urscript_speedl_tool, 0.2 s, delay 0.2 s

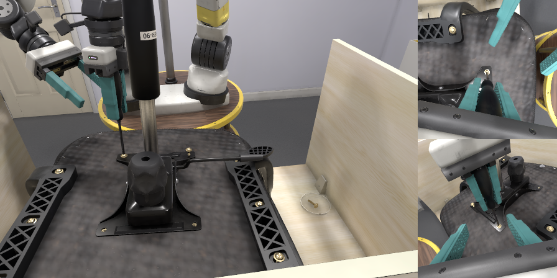R -276 277 606, 73 57 -38, -46 0 -89, 74. L -209 295 555, -5 100 -6, 20 7 98, 27. Camera 645, -1 56 83, 100 2 0

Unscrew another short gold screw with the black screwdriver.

speedl(in_tool([0.000, 0.000, 0.000, 0.00, 0.00, 0.00]), a=5) # right
rq_move(83) # right
speedl(in_tool([-0.001, -0.005, 0.000, -0.01, -0.02, -1.96]), a=5) # left
rq_move(255) # left
